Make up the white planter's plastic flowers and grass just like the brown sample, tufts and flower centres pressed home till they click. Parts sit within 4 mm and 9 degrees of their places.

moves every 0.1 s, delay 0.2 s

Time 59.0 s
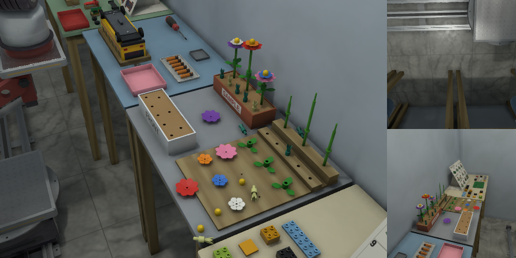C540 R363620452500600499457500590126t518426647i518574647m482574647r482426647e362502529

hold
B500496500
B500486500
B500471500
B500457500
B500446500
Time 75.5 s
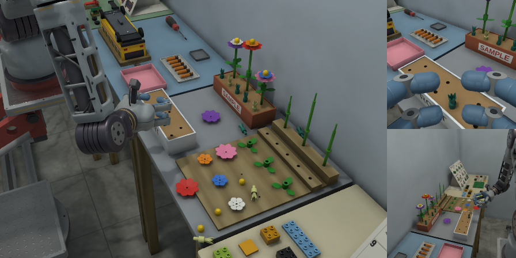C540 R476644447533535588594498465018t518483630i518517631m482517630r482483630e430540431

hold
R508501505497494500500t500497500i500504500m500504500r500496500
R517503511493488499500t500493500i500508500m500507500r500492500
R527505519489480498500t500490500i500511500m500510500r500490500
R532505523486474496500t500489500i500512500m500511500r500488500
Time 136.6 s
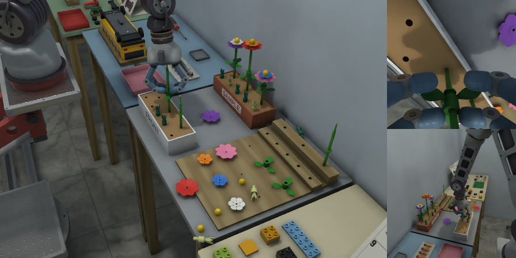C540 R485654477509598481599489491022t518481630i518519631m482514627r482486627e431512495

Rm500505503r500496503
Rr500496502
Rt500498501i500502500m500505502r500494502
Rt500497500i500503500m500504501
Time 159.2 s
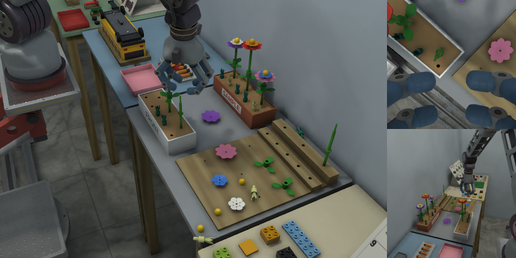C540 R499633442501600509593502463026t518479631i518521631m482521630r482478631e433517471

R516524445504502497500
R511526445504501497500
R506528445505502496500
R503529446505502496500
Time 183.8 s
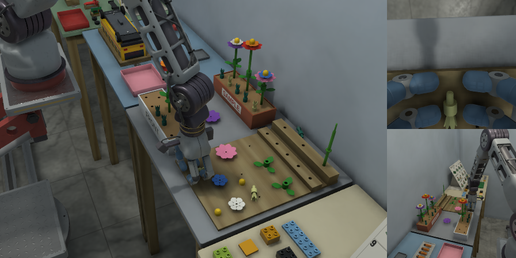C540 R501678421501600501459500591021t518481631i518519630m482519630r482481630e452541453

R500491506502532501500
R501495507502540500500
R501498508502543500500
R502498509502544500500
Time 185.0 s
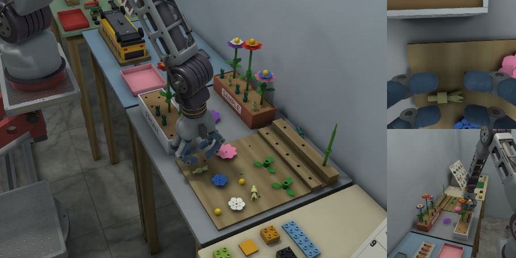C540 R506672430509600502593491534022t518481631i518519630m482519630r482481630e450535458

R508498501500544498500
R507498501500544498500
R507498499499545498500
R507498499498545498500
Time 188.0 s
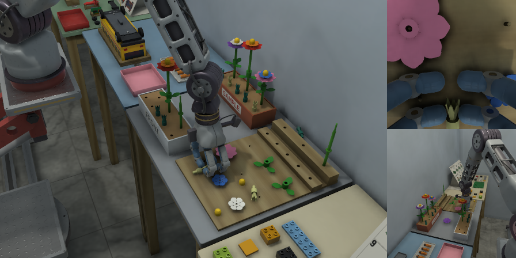C540 R513681426507598484541483410009t518487631i518513630m482513630r482488630e459542461

Rt500504500i500495500m500501500r500499500
Rt500504500i500496500
Rt500504500i500497500
Rt500500499i500498499m500498499r500502499
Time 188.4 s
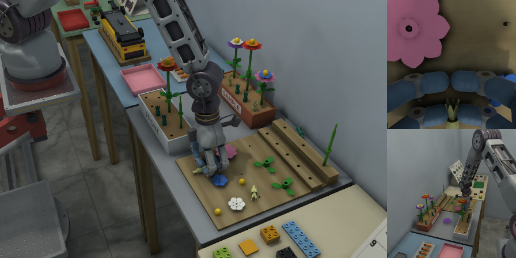C540 R513681426507598484541483410000t518491631i518507631m482512631r482489631e459542461

R500497501t500500498i500497497m500496498r500504498
R500490502i500497497
R499485502t500502499i500496498m500496498r500504498
R499483502
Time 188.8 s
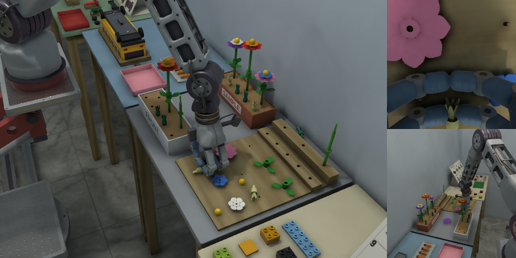C540 R513680426507598484541483410000t518492630i518505630m482511630r482490630e459542461

R499488502i500497499
R500494501
hold
hold
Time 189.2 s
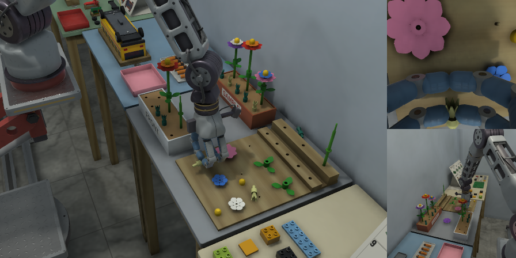C540 R512674427507598484541483410000t518492630i518505630m482511630r482490630e456538463

hold
R496491506504496495500
R492482511508491489500
R490479510509490487500
R492483508509491488500
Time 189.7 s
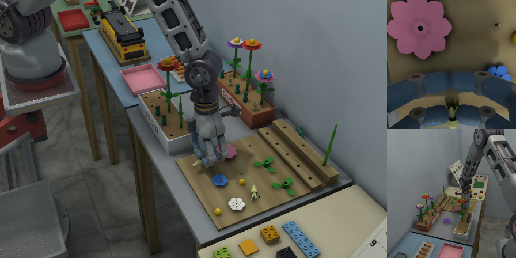C540 R512672429512599488544484411000t518492630i518505630m482511630r482490630e451533463

R493483508509491489500
R493483508509491489500
R494484508510491488500
R495485506514489486500
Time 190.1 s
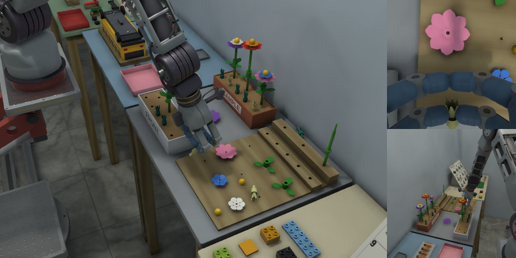C540 R509664433530595503553486416000t518492630i518505630m482511630r482490630e442527461

R499484504519485482500i500498499
R500484503523482478500
R490486507528480476500t500501499m500497499
R476489513534478475500
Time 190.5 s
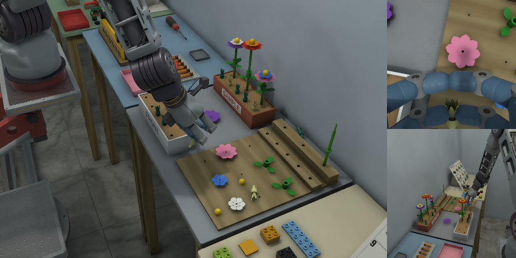C540 R507658436544586525563491423000t518492630i518505630m482511630r482490630e437527455

R462494519535479477500
R455500523533482481500r500503499
R462505520526486487500
R477511512519490492500
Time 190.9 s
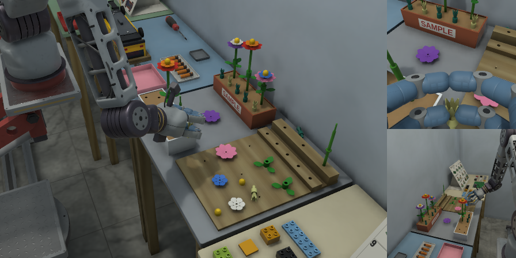C540 R499652443553547570581496441000t518492630i518505630m482511630r482490630e435540435

R489510506511494496500
R496506502
hold
hold
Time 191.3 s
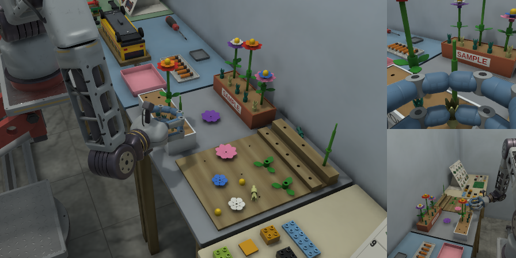C540 R488654449547518586588499453000t518492630i518505630m482511630r482490630e437555424

hold
hold
R500505501497499502500
R500511502494499504500
R501511503495500503500
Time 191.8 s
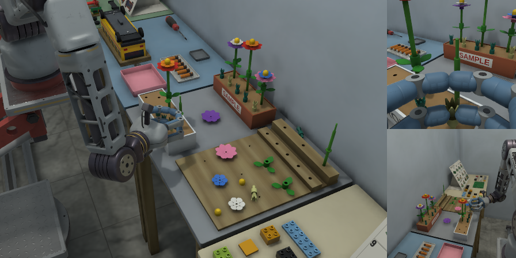C540 R487655449546517587588499453000t518492630i518505630m482511630r482490630e437556424

R501508503
R501507503499500501500
R501506502
R501507501t500502499i500497499
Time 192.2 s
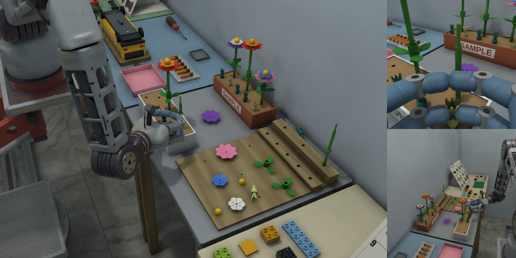C540 R487659450545524586589499454000t518492630i518505630m482511630r482490631e438556424

R500508500
R500509500
hold
Ri500498498
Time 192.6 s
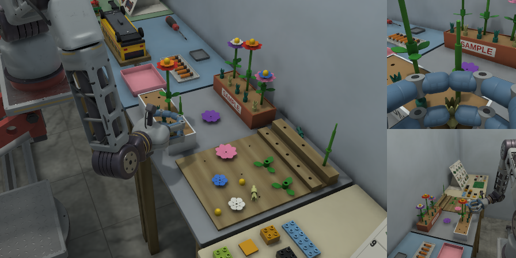C540 R488659450545525586589500454000t518492630i518505630m482511630r482490630e439556425

hold
R500508501
hold
hold
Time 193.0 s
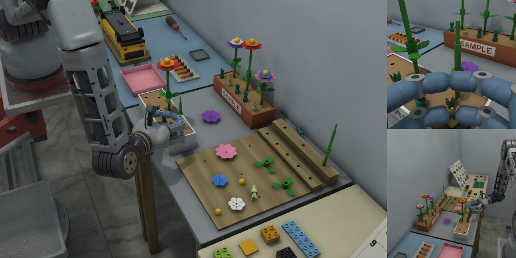C540 R488659450545525586589500454000t518492630i518505630m482511629r482490630e439556425

R500502501t500501499
R500496501
R500490501
R500487501
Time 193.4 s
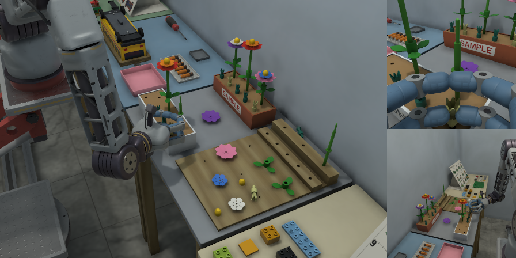C540 R488659450545526586589500454000t518492630i518505630m482511630r482490630e438556425

R500491500
R500497500
hold
hold
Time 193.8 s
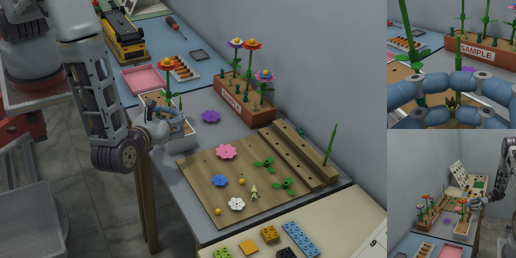C540 R488655450545525586589500454000t518492630i518505630m482511630r482490630e437553426

R499506499497500500500
R499511499495500500500
R500512500496500500500
R501510502
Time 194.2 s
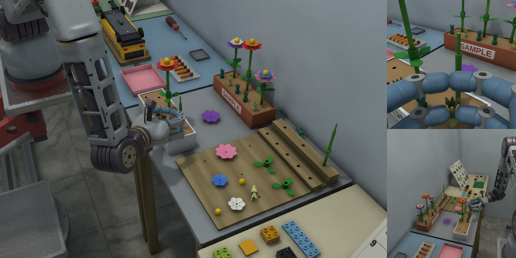C540 R487657450545527585589499454000t518492630i518505630m482511630r482490630e437553426

R501508503
R501507503
R500505501
R500504499
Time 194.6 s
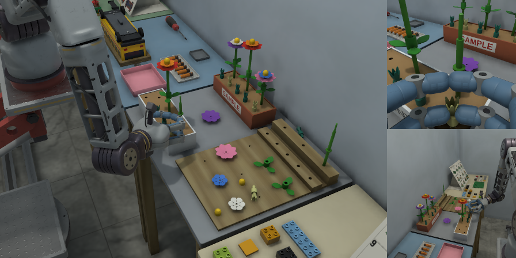C540 R488661451545529585589498454000t518492630i518505630m482511630r482490630e439555425

R500502499
hold
hold
hold
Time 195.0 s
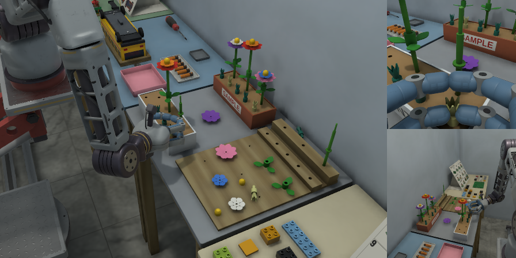C540 R488662450545529585589498454000t518492630i518505630m482511630r482490630e439555425

R500504500
R500506500
R500508500
R500509501
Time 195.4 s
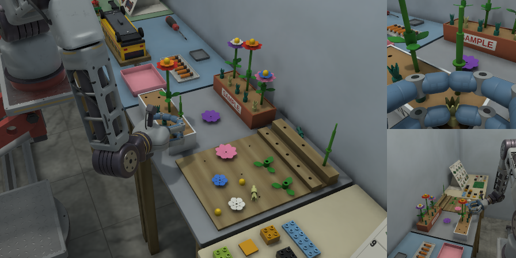C540 R488662450545529585589498454000t518492630i518505630m482511630r482490630e439556425

hold
R500509500
hold
hold
hold
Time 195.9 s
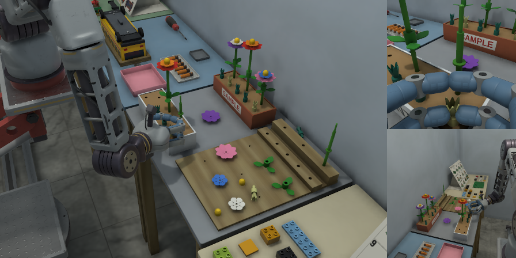C540 R488662450545529585589497454000t518492630i518505630m482511630r482490630e439556425

R500507500t501500500i500499500m500498500r500502500
R500505500t500496500i500505500m500501500r500498500
R500502500t500492501i500511501m500505501r500494501
R500500500t500492501i500511500m500506501r500493501
R500500500500500500500m500507502r500492502
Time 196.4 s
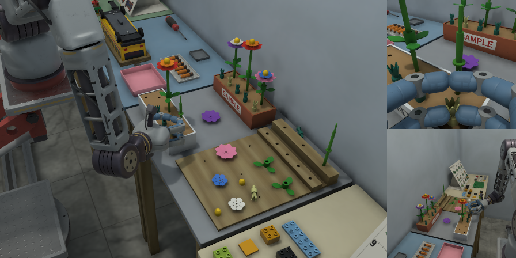C540 R488662450545529584589498454000t518491630i518506630m482511630r482490630e439556425

Rt500498500i500504500r500493502
Rm500502500r500497500
Rr500499500
R499499499m500499500r500501500
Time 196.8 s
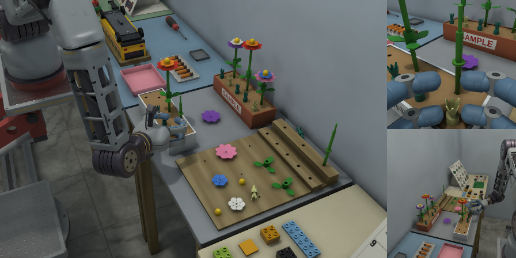C540 R488662450545530584589498454017t518483631i518516630m482517631r482483631e439556425

R496495494
R493489488
R493481485
R498476487500501500500
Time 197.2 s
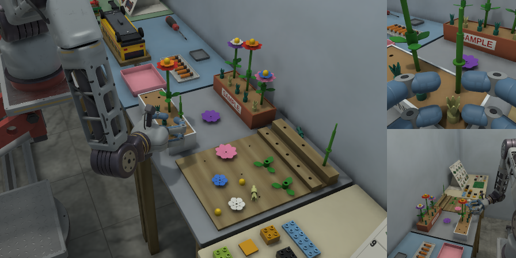C540 R486660448545530584589498454018t518483631i518517630m482517631r482483631e437554425

R515477488499504501500
R535481488499507501500
R552484487498510501500
R560485486498512502500
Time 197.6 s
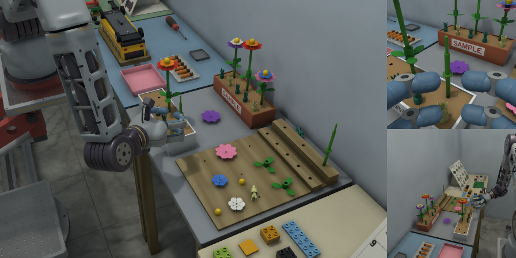C540 R492651442549531581586498449018t518483631i518517630m482517631r482483631e435548428

R564486485498513502500
R565488484498514502500
R565490485498514502500
R566492485498514502500
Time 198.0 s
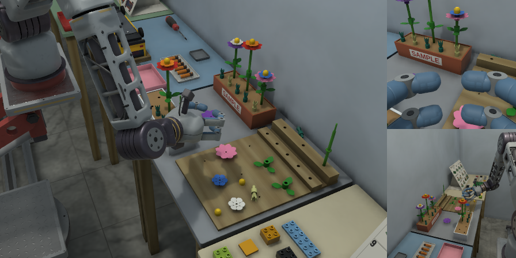C540 R515645436560535573578499437018t518483631i518517630m482517631r482483631e440547432

R566493484498514502500
R566493484499515502500
R566493484499515503500
R565494484498514503500
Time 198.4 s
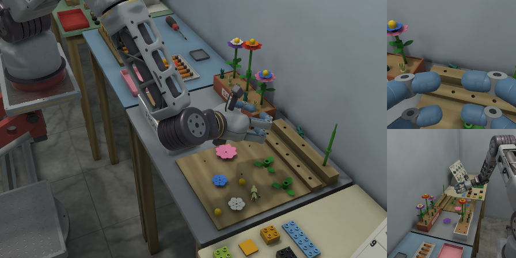C540 R543642429571538559564499423018t518483631i518517630m482517631r482483631e448550437

R561493485498513502500
R554494487499512502500
R541496490499510501500
R527498493499507501500
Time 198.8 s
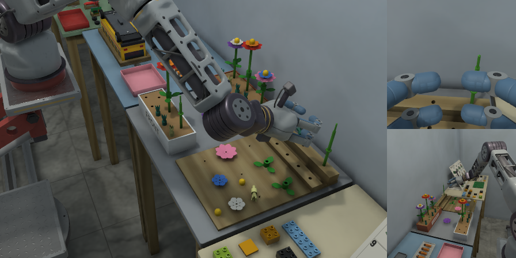C540 R570639422579542545549500413018t518483631i518517630m482517631r482483631e457558441

R514499497
R505500499
hold
hold
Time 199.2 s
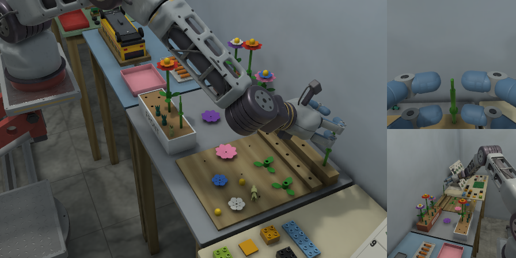C540 R580638420581544538543500410018t518483631i518517630m482517631r482483631e462563443

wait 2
R505505503
R511510506
R516514508
R517513508
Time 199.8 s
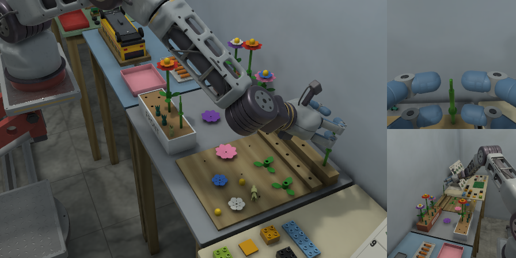C540 R581639420581544538542500409018t518483631i518517630m482517631r482483631e464565444

R515513508
R511509505
R505504502
hold
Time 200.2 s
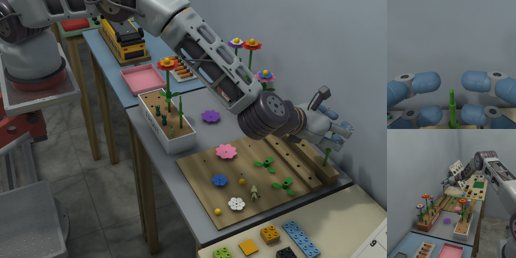C540 R587644423581544538543500409018t518483631i518517630m482517631r482483631e467571445

R500500500
hold
Rt500502500i500499500m500498500r500502500
Rt500505500i500495500m500495500r500505500
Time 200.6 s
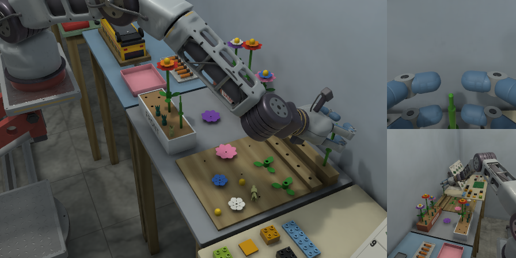C540 R588645424581544538542500409018t518483631i518517630m482517631r482483631e468572445

Rm500495500r500505500
Rt500504500i500495500m500495500r500505500
Rt500503500i500495500m500495500r500505500
Rt500503500i500495500m500495500r500505500
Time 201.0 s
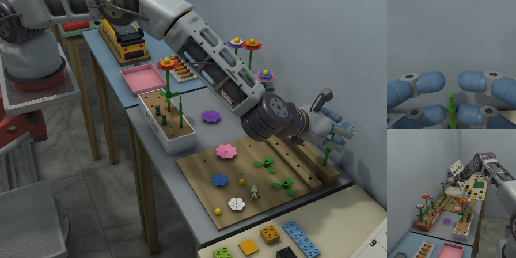C540 R588645424581544538542500409009t518488631i518513630m482513631r482487631e468572445

Rt500503500i500495500m500494500r500505500
Rt500504500i500495500m500500499r500500499
R500499501t500504500i500496500
R500493500t500502499i500499500m500497498r500502498
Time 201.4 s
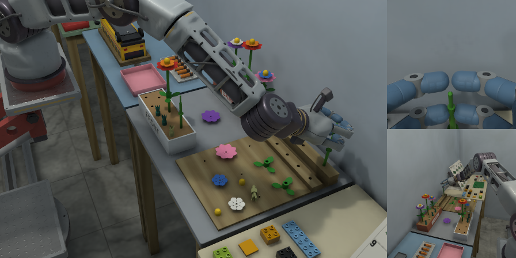C540 R588645424581544538542500409000t518492631i518507631m482509632r482490632e468572445

R500484500t500501498i500497498m500493497r500506497
R500476500t500500498r500506498
R500473501
R500476500m500495498
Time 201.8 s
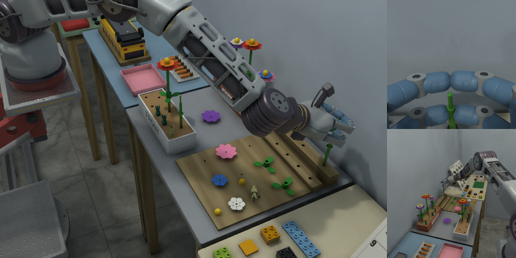C540 R588641424581544538542500409000t518493630i518506631m482509631r482490631e467570445

R501481500
R501490500
hold
R500500500
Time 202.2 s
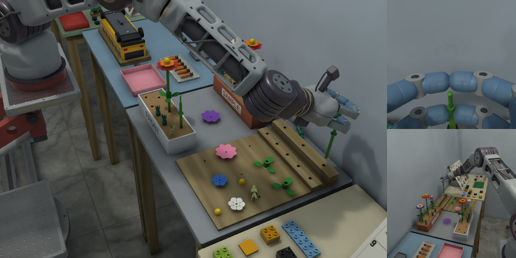C540 R589631424581544538542500409000t518492630i518505630m482509631r482490631e465564447

hold
R499499501
R493498506500497500500
R486496514500493500500
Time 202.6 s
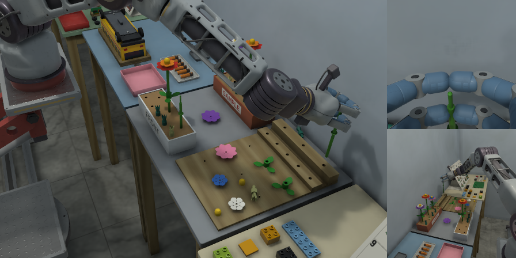C540 R589631424581544538542500409000t518492630i518505630m482509631r482490631e465564447

R475494524500488500500
R466492533500483500500
R459489540500480500500
R456488544500478500500
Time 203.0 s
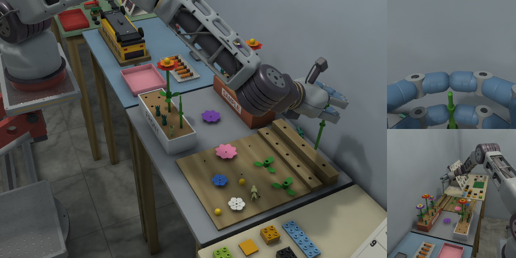C540 R581629432576544548553500415000t518492630i518505630m482509631r482490631e463560448

R454488545500476500500
R454489545501476500500
R454488545501476500500
R454488545500476500500
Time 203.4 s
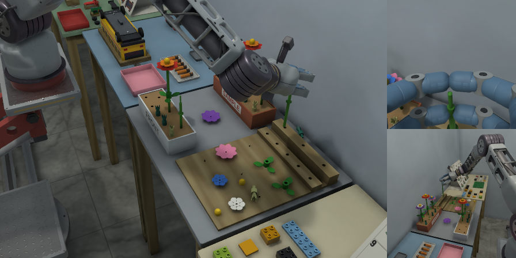C540 R562625451558544569577499436000t518492630i518505630m482509631r482490631e458549451

R453488545500476500500
R453489545500476500500
R452490544500473500500
R451491541501469501500
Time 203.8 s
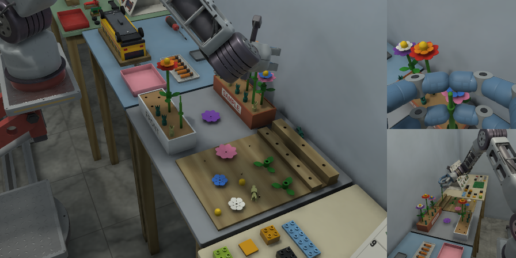C540 R542620470533544584593499464000t518492630i518505630m482509631r482490631e454540457

R449495533501462501500
R449500526501456500500
R452504518501453500500
R454506513501452500500
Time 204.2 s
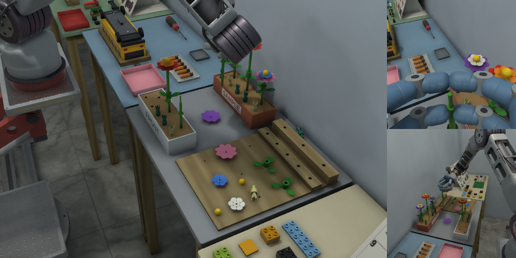C540 R519617486491543590599499511000t518492630i518505630m482509631r482490631e454536464

R456507510501451500500
R457507510500451501500
R458507510500452501500
R458507511500452501500
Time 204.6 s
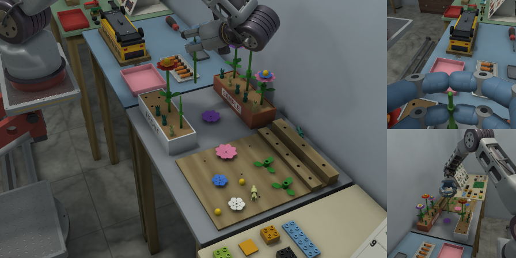C540 R498619491436543564570498571000t518492630i518505630m482509631r482490631e462540473

R458507511500452501500
R458507511500452501500
R458507511500452500500
R460506511500452500500
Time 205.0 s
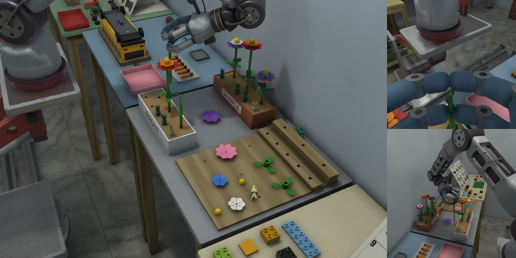C540 R478622494409541502501498600000t518492630i518505630m482509631r482490631e462535496

R468505509500452501500
R480504505499452501500
R500502498498452500500
R516501492499453499500
